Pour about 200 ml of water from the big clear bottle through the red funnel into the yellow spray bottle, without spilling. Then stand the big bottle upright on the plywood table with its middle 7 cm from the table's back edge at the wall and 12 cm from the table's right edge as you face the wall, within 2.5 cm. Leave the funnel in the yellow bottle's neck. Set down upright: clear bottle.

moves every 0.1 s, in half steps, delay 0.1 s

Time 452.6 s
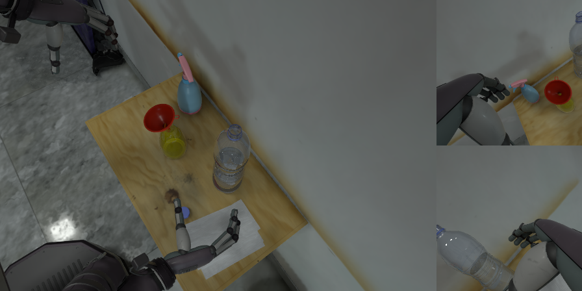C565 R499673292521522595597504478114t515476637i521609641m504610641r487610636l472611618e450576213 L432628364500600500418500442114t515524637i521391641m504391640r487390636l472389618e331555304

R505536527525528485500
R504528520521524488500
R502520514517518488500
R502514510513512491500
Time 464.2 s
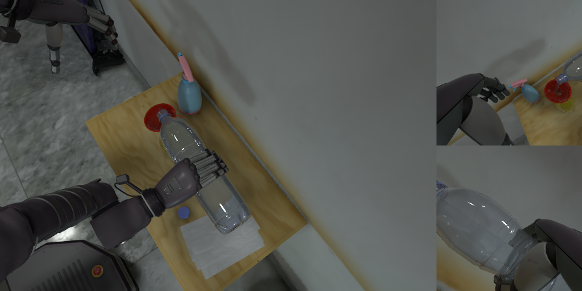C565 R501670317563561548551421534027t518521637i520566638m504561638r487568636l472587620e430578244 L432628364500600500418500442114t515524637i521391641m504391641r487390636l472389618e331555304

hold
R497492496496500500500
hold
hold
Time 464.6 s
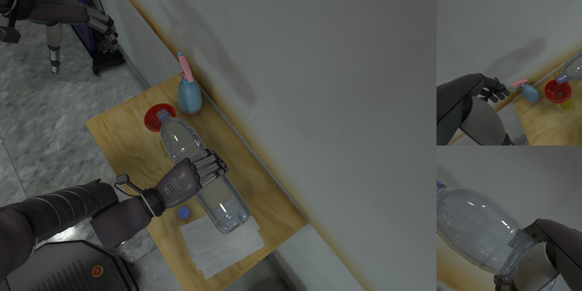C565 R501670317563561547551421534027t518521637i520566638m504561638r487568636l472587620e430578244 L432628364500600500418500442114t515524637i521391641m504391641r487390636l472389618e331555304

hold
hold
R499492497498500499500
hold
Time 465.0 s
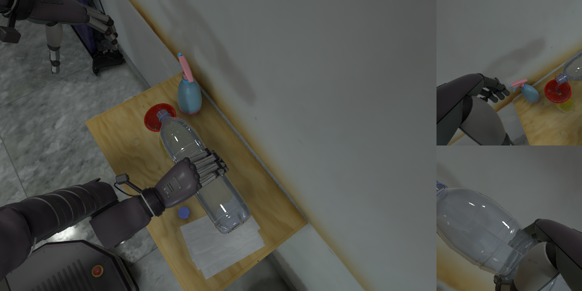C565 R501670317563562547551421535027t518521637i520566638m504561638r487568636l472587620e429578244 L432628364500600500418500442114t515524637i521391641m504391641r487390636l472389618e331555304

hold
hold
hold
hold
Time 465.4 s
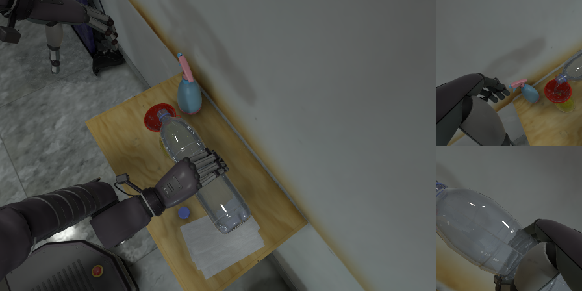C565 R501670317564561547551421535027t518521637i520566638m504561638r487568636l472587620e429578244 L432628364500600500418500442114t515524637i521391641m504391640r487390636l472389618e331555304

hold
hold
hold
hold
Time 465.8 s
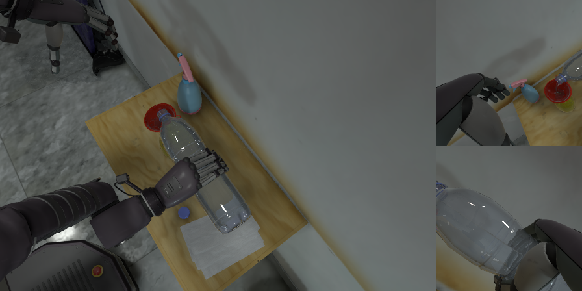C565 R501670317564561547551421535027t518521637i520566638m504561638r487568636l472587620e429578244 L432628364500600500418500442114t515524637i521391641m504391640r487390636l472389618e331555304

hold
R497492496
hold
hold
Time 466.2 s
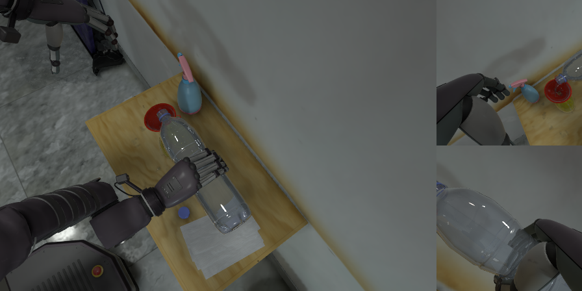C565 R501670317564561547551421535027t518521637i520566638m504561638r487568636l472587620e429578244 L432628364500600500418500442114t515524637i521391641m504391641r487390636l472389618e331555304

hold
hold
hold
hold
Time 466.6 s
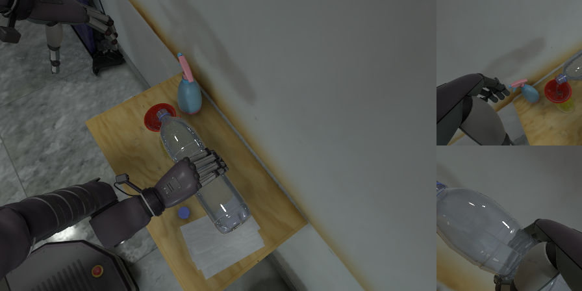C565 R501669317564561547551421535027t518521637i520566638m504561638r487568636l472587620e429577243 L432628364500600500418500442114t515524637i521391641m504391641r487390636l472389618e331555304

hold
hold
R497494496496500500500
hold
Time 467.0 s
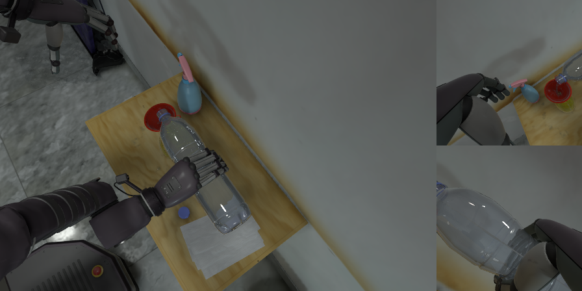C565 R501669317564561547551421535027t518521637i520566638m504561638r487568636l472587620e429577243 L432628364500600500418500442114t515524637i521391641m504391640r487390636l472389618e331555304

hold
hold
hold
R499492497
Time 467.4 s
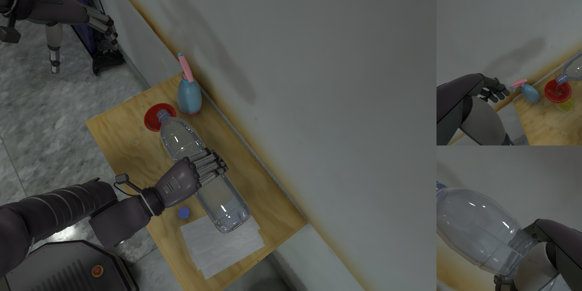C565 R500669317564562546551421535027t518521637i520566638m504561638r487568636l472587620e429577243 L432628364500600500418500442114t515524637i521391641m504391640r487390636l472389618e331555304

hold
hold
hold
hold
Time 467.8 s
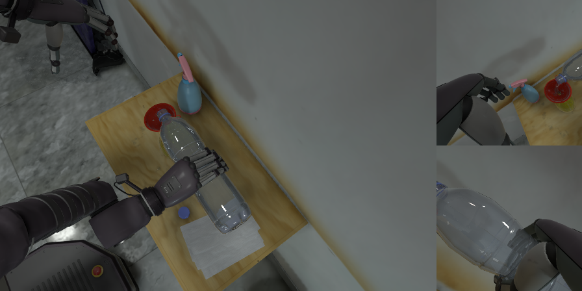C565 R501669317564562546551421535027t518521637i520566638m504561638r487568636l472587620e429577243 L432628364500600500418500442114t515524637i521391641m504391641r487390636l472389618e331555304

hold
hold
hold
hold
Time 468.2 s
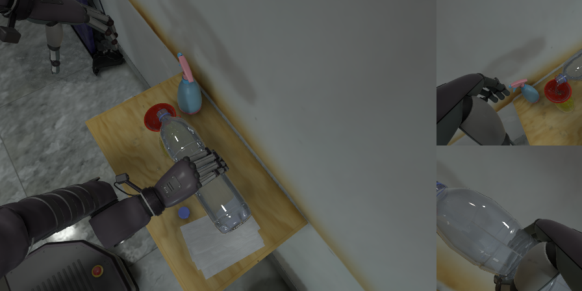C565 R501669317564562546551421535027t518521637i520566638m504561638r487568636l472587620e429577243 L432628364500600500418500442114t515524637i521391641m504391641r487390636l472389618e331555304

hold
hold
hold
hold
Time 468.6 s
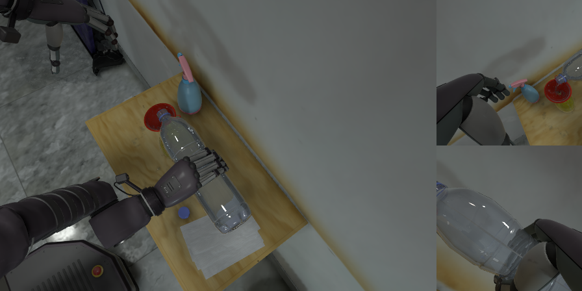C565 R501669317564562546551421536027t518521637i520566638m504561638r487568636l472587620e429577243 L432628364500600500418500442114t515524637i521391641m504391641r487390636l472389618e331555304

hold
hold
hold
hold
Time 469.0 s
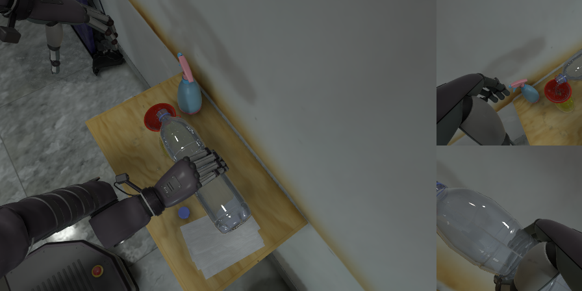C565 R501669317564562546551421536027t518521637i520566638m504561638r487568636l472587620e429577243 L432628364500600500418500442114t515524637i521391641m504391641r487390636l472389618e331555304

hold
hold
hold
hold
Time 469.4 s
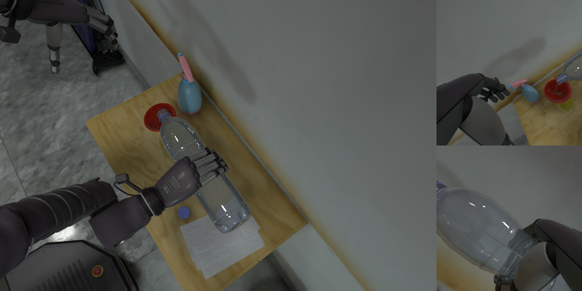C565 R501669317564562546551421536027t518521637i520566638m504561638r487568636l472587620e429577243 L432628364500600500418500442114t515524637i521391641m504391641r487390636l472389618e331555304

hold
hold
hold
hold
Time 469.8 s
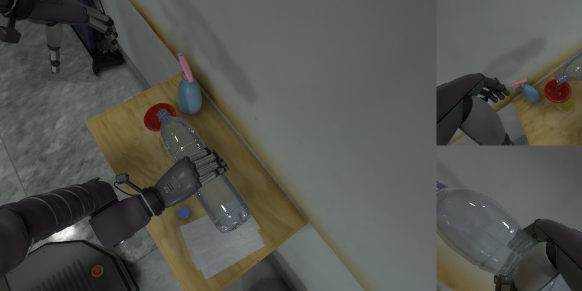C565 R501669317564562546551421536027t518521637i520566638m504561638r487568636l472587620e429577243 L432628364500600500418500442114t515524637i521391641m504391641r487390636l472389618e331555304

hold
hold
hold
hold
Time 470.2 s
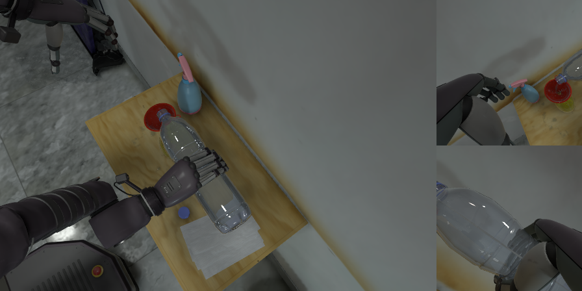C565 R501669317564562546551421536027t518521637i520566638m504561638r487568636l472587620e429577243 L432628364500600500418500442114t515524637i521391641m504391640r487390636l472389618e331555304

hold
hold
hold
hold
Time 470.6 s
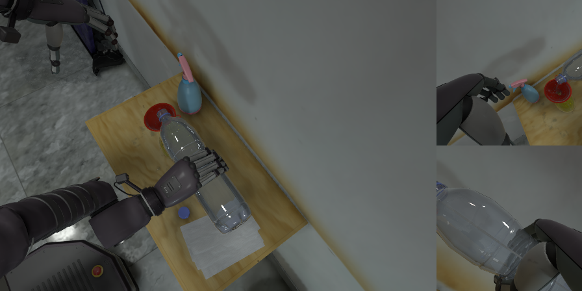C565 R501669317564562546551421536027t518521637i520566638m504561638r487568636l472587620e429577243 L432628364500600500418500442114t515524637i521391641m504391641r487390636l472389618e331555304

hold
hold
hold
hold
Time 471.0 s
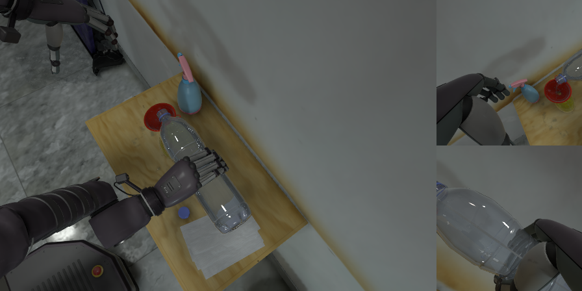C565 R501669317564562546551421536027t518521637i520566638m504561638r487568636l472587620e429577243 L432628364500600500418500442114t515524637i521391641m504391641r487390636l472389618e331555304

hold
hold
R497494496498500499500
hold
